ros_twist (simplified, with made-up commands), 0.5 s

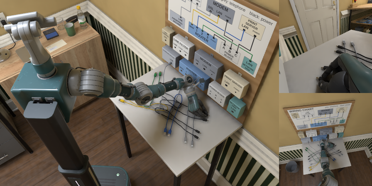R 258 -704 13, -19 -67 -72, -97 24 3, 0, tips 17 35 124, 16 56 125, 6 44 69, -10 40 61, -21 40 55. Base. Camera -626 -485 1248, 64 11 -76, 8 -99 -8

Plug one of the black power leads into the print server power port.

twist: {linear: {x: -0.016, y: 0.017, z: 0.087}, angular: {x: 0.00, y: 0.01, z: 0.03}}
gripper: {position: 0.000}
thumb: {thumb_x: 0.001, thumb_y: -0.001, thumb_z: 0.002}
index: {index_x: 0.000, index_y: 0.001, index_z: 0.001}
middle: {middle_x: 0.000, middle_y: 0.000, middle_z: -0.007}
ring: {ring_x: 0.000, ring_y: 0.002, ring_z: -0.005}
little: {little_x: -0.002, little_y: 0.003, little_z: -0.007}
cmd_vel: {linear: {x: 0.000, y: 0.000}, angular: {z: 0.000}}
